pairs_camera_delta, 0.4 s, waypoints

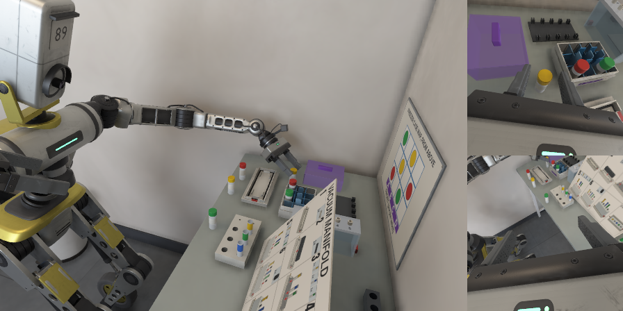R -317 32 500, 54 24 80, 75 29 -59, 110. L 219 51 1087, 63 75 -19, -65 37 -66, 50. Base. Camera 658, 3 -86 -51

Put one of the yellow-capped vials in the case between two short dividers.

L: position x=+0 y=+1 z=-1 | base forward=+0 left=+0 turn_left=+0.0
